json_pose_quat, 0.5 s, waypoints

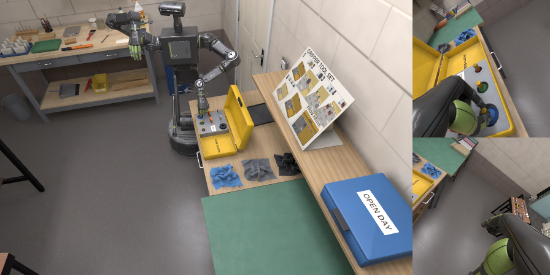R 406 -214 505, 0 0 -100, 100 0 0, 96, tips 15 -12 123, 21 106 124, 4 106 125, -13 107 122, -28 104 102. L 530 145 64, 5 -13 -99, -95 -32 -1, 1, tips 17 -34 124, 16 -55 125, 6 -45 62, -10 -43 56, -22 -42 51. Base. Camera 2005 266 1397, -68 -4 -73, 0 100 -6
{"right": {"position": [0.406, -0.214, 0.505], "rotation": [0.001, -0.707, -0.707, 0.000], "gripper": 0.096, "thumb": [0.015, -0.012, 0.123], "index": [0.021, 0.106, 0.124], "middle": [0.004, 0.106, 0.125], "ring": [-0.013, 0.107, 0.122], "little": [-0.028, 0.104, 0.102]}, "left": {"position": [0.530, 0.145, 0.064], "rotation": [0.038, 0.809, -0.583, 0.058], "gripper": 0.001, "thumb": [0.017, -0.034, 0.124], "index": [0.016, -0.055, 0.125], "middle": [0.006, -0.045, 0.062], "ring": [-0.010, -0.043, 0.056], "little": [-0.022, -0.042, 0.051]}, "base": [0.000, 0.000, 0.000]}

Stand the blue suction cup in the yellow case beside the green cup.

{"right": {"position": [0.406, -0.213, 0.505], "rotation": [0.002, -0.707, -0.707, 0.001]}, "left": {"position": [0.530, 0.145, 0.062], "rotation": [0.038, 0.810, -0.583, 0.058], "gripper": 0.007, "thumb": [0.016, -0.029, 0.124], "index": [0.016, -0.059, 0.125], "little": [-0.021, -0.042, 0.051]}}
